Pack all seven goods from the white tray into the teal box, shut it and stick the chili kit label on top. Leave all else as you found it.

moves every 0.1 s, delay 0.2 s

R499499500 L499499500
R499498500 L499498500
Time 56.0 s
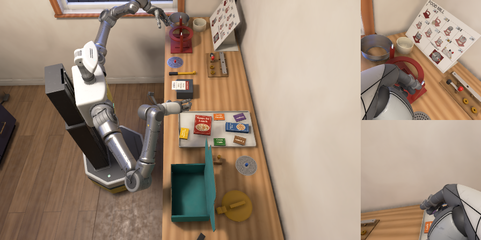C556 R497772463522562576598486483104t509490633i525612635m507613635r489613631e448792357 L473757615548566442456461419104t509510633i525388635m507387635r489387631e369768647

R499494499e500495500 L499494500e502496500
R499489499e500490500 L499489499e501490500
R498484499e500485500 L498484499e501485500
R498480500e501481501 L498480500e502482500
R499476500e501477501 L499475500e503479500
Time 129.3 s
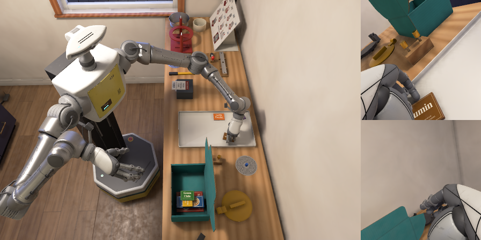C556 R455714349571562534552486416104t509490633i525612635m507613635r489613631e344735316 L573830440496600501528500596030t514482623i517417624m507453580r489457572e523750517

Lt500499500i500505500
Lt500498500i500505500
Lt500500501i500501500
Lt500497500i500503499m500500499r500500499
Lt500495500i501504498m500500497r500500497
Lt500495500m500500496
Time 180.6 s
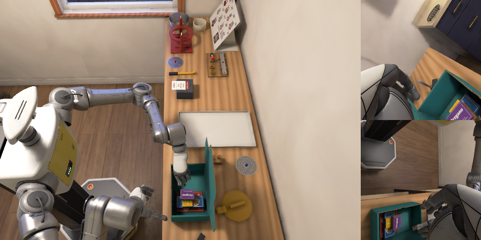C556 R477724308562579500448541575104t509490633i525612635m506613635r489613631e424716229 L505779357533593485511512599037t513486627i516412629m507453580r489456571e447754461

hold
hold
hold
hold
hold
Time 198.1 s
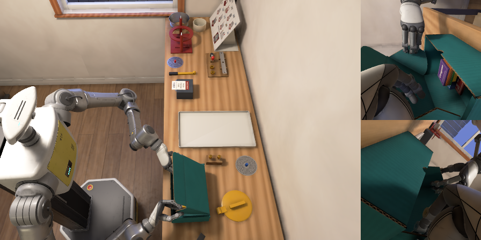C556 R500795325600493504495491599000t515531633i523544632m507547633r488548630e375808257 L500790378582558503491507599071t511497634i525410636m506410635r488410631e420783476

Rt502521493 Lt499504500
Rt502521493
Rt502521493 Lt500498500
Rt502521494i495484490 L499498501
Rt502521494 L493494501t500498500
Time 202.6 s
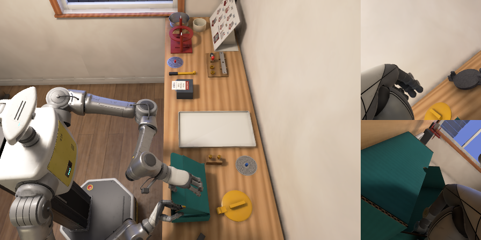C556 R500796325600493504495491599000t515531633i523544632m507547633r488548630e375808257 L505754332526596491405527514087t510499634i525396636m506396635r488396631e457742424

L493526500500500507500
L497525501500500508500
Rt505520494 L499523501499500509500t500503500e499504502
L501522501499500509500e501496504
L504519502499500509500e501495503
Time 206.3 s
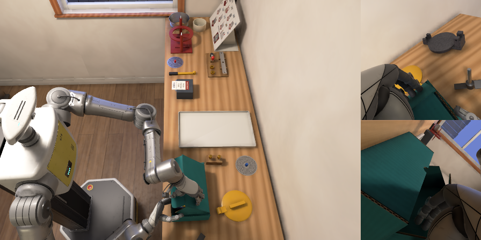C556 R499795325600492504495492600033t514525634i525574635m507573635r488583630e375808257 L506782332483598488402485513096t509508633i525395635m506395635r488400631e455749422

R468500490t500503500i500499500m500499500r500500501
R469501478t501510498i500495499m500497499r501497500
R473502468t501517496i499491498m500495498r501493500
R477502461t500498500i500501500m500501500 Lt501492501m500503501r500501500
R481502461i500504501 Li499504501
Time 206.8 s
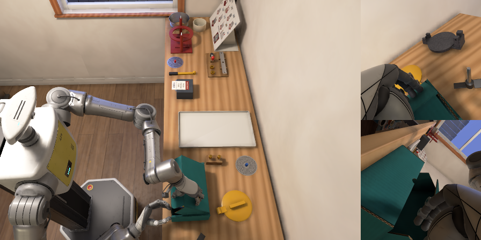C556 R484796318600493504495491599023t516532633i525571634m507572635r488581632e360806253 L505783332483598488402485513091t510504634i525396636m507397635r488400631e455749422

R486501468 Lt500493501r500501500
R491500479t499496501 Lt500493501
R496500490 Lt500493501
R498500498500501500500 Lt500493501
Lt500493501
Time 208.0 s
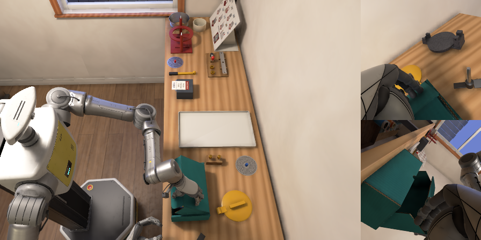C556 R476797301600493504496491599029t515528634i524573635m507573635r488575632e346796243 L505783332483598488402485513089t510503634i525398636m507398636r488401631e455749422

L503502501t500493501
L505502501t500492501
L505502500t500492501i500501500
L504501500t500492501
L502501501t500492501
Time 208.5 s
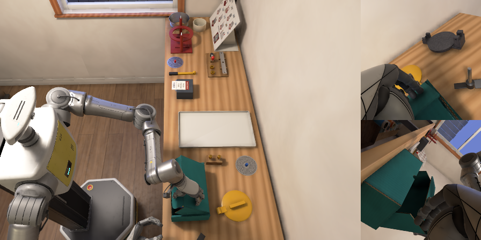C556 R476797301600493504496491599029t515528634i524573635m507573635r488575632e347796243 L506783332483598488402484513088t510503634i525399636m507399636r488401631e455749422

L498503501501500497500t500492501
L495506501501500494500t500492501
L493508501501500492500t499493501i500501500
L492509501500500491500t499493501
L492509500500500491500t499494501e498508506
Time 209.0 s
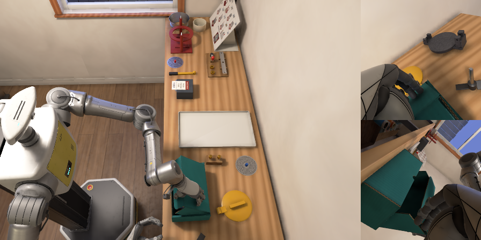C556 R476797301600493504496491599029t515528634i524573635m507573635r488575632e347796243 L507785331486598489402488513087t510502634i525399636m507399636r488401631e455750422

L492510500500500491500t499494501
L493509501501500491500t499494501
L493509501501500491500t499493500i500502500r500501500
L494510500500500491500t499493500
L494510500500501491500t499493500
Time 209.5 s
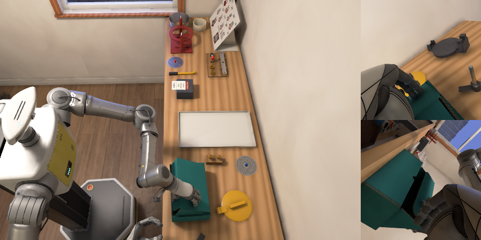C556 R476797301600493504496491599029t515528634i524573635m507573635r488575632e347796243 L504789331502599490401504513087t510502634i525399636m507399636r488402631e454755425

L494510501501501491500t499493501
L495510501500500491500t498494501
L495511500500500491500t498494501
L495510500500500491500t498494501
L496509501501500492500t498493500i500503500m500501499r500501500
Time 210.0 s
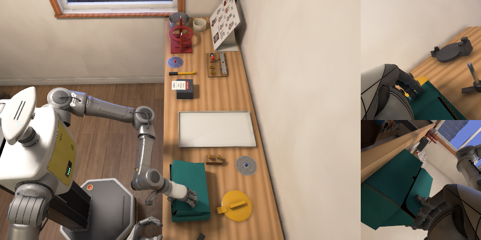C556 R476797301600493504496491599029t515528634i524573635m507573635r488575632e347796243 L502794331518598491403519513086t510501634i525399636m507399636r488402631e451760427

L496509501501500493500t498493500
L498505501500500495500t498494500
Lt498493500i500505500m500503500r500501500
L500500501t498493500
Lt498492500r500501500
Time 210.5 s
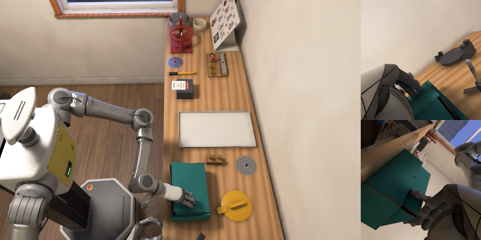C556 R476797301600493504496491599029t515528634i524573635m507573635r488575632e347796243 L500799331531595492406531513085t510500634i525399635m507399635r488403631e449765427

L500500501500500500500t498494500
L499502503500500502500t499498500i500501500m500501500
L499503506499499504500t500501500i500499500m500499500r500499500
L499501506499499509500e502496503
R499499501 L499498505499499514500t500501500i500499500m499500500r500498500e504491501
L498497503499500517500m499500500r500498500
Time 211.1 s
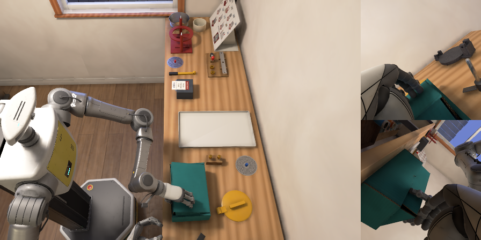C556 R476797301600493504496491599029t515528634i524573635m507573635r488575632e347796243 L500799332527596491405528512088t510502633i525398635m507398635r488404631e449765428

L497496502499500517500t499503500i500497500m499499500r500496500
L497497501499500517500i499497500m499499500
L497498501499499517500m499500501
L498499501499499516500m500502501r500499500
L500499502499500514500m500505501
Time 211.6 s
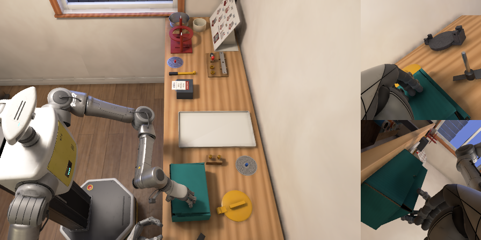C556 R476797301600493504496491599029t515528634i524573635m507573635r488575632e347796243 L498798333498599490401499512095t510505633i525395635m507392634r488399631e451761428

L500499502499500510500m500506501
L500500501500500506500m499506501
L503500502500500500500m499505501
L508499504500500495500m499505501
L511499506500500492500e501497505
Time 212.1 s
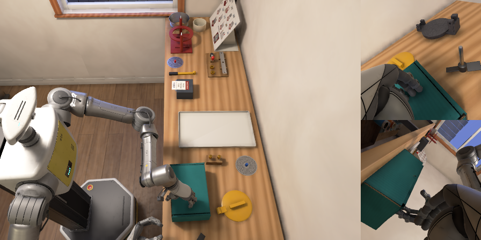C556 R476797301600493504496491599029t515528634i524573635m507573635r488575632e346796243 L498798333480597489403481512094t510505633i524394635m507395635r488399631e452759425

L512498506501500491500t500499501m500498500r500497500
L509499505501500490500t500499500m501496499r500495500
L504501502500500490500t500499500
L502502501500500490500t500499500m500498500
L501502501500500490500
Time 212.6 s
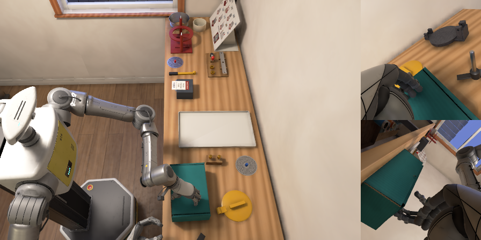C556 R476797301600493504496491599029t515528634i524573635m507573635r488575632e346796243 L504798335495599490401496512093t510504634i524394635m506395635r488395631e452758427

L500502501500500491500
L499503501500500493500
L499504501500500495500
L499505501500500495500
L498505501501500496500
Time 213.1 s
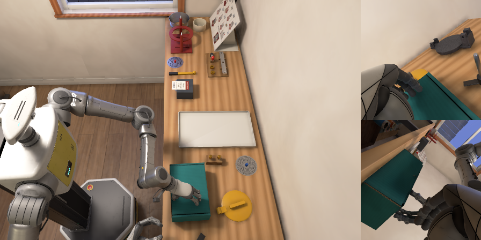C556 R476797301600493504496491599029t515528634i524573635m507573635r488575632e346796243 L506800335510599490401511512094t510504634i524394635m506394635r488394631e451762429

L498503501500500496500
L499501501t500498500
L499501501500500499500
hold
hold
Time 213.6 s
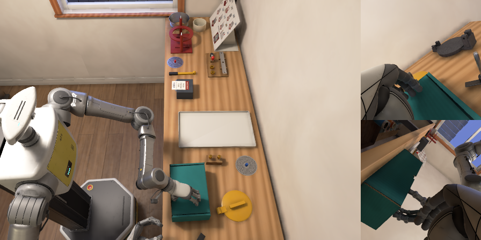C556 R476797301600493504496491599029t515528634i524573635m507573635r488575632e347796243 L506801335516598490402517512094t510504633i524394635m506394635r488394631e450764429

hold
Lt500498501e494513496
Le487526492
Le483531488
L499497501t500499500i500504501m500502500r500502500e483529487
L499487502t501496500i500507501m500505500r500505500e492514491
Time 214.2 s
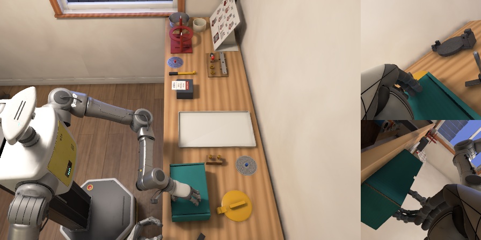C556 R476797301600493504496491599029t515528634i524573635m507573635r488575632e347796243 L506802335515598491402516512093t510503634i524394635m506394635r488394631e447769428

L498476506t501493499i500510500m500508500r500509500e502498499
L497468520500499497500t502491500i500511500m500510500r500510500e505491513
L496469535501498496500t502490500i500510500m500511500r500511500e503493527
L494477547501497496500t502490500i500510500m500511500r500511500e498499537
L493488554501497496500t502490500i500510500m500511500r500511500e492505543
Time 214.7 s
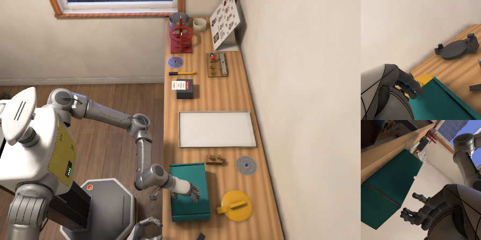C556 R476797301600493504496491599029t515528634i524573635m507573635r488575632e347796243 L505793338517598491402518511076t511496634i524405635m506402635r488403631e444774427

L493493557501497495500t502490500i500511500m500511500r500511500e488506547
L493495556501497495500t502490500i500511500m500511500r500511500e485504548
L493494556501497495500t502491500i500505500m500510500r500505500
L493494556501498495500t501492500i500505500m500505500r500505500
L493495557502498495500t500498500m500503500r500503500
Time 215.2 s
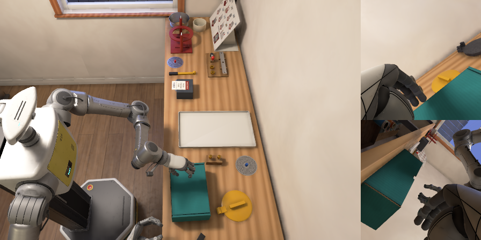C556 R476797301600493504495491599029t515528634i524573635m507573635r488575632e347796243 L503786366526596493404527507044t513480634i524422636m506420635r488420631e439776450

L493495557502497495500t500497500e476497547
L493495556501497495500t500495499i500504499m500503499e473494546
L493495555501497495500t500499500i501500500m500501500e470494545
L492495555501497495500t500500501e466493543
L491496555501497495500i500498500e462493542
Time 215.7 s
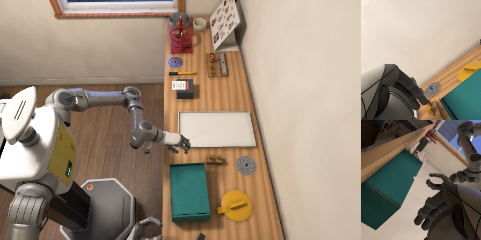C556 R476797301600493504495491599029t515528634i524573635m507573635r488575632e347796243 L500783396536593496407536503030t515473634i524427635m506426635r488425631e426776476

L490498556501498494500e457492541
L489500556501498494500e453490540
L487500555500498493500t500500499e449488537
L486502554500499493500
L485504554501499493500
